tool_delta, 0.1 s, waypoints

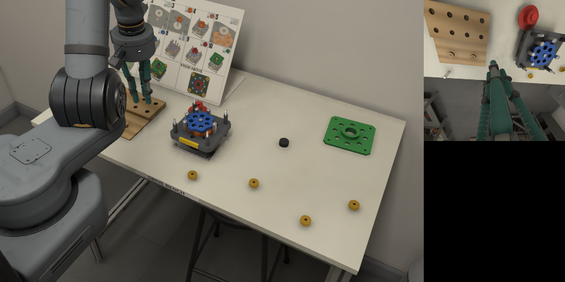R -187 648 861, 1 100 0, 93 -1 37, 24. Base. Camera 781, 0 69 73, 100 0 0

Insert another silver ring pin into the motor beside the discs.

R533415510502500500500 B500500500
